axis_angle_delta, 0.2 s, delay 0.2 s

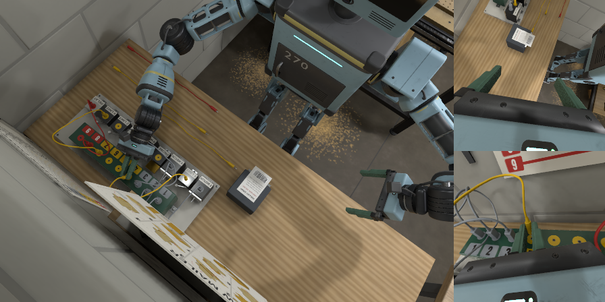R 730 -281 119, 88 23 -40, 26 -97 1, 11. L 385 327 337, 10 -58 -81, -99 -16 -1, 110. Base. Camera 775 92 1140, -30 -14 -94, -60 79 7

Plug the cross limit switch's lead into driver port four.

right position: -0.4 -0.2 -0.5; rotation: -0.26 0.96 -0.11 0.7; gripper: 0.0
left position: 0.0 0.0 0.0
base: 0.0 0.0 0.0
